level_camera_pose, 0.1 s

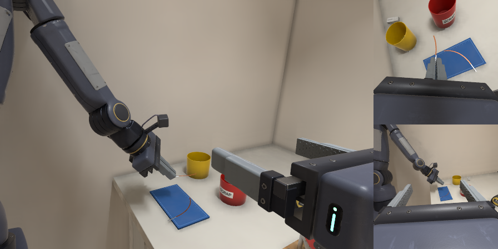R 94 97 232, -43 10 90, 90 2 43, 110. L -27 306 566, 61 74 30, 9 31 -95, 2. Camera 384, 2 28 96, 100 -6 0
R524524308457510590590502543110 L493577391561574530509531405002

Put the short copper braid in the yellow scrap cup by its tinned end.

L496572398561575528484545412000
